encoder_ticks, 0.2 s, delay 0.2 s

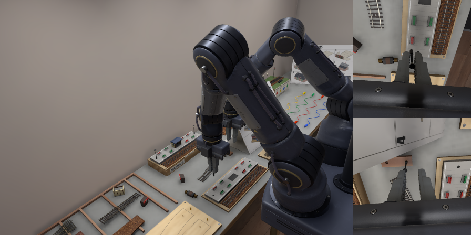R joints -54 59 -46 102 30 43 84, 440 -48 90, 0 0 -100, -100 -8 0, 19. L joints 6 24 13 128 -42 39 -46, 346 191 118, 0 0 -100, -100 -5 0, 7. Torso joints 484. Base. Camera -146 753 720, 68 -57 -46, -68 -73 -10
1430,2715,1521,3209,2384,2532,3004,19,2121,2321,2200,3499,1565,2495,1527,7,484,0,0,2048

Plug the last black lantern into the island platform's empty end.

1445,2734,1526,3185,2396,2533,3019,19,2158,2339,2140,3548,1484,2409,1536,7,484,0,0,2048
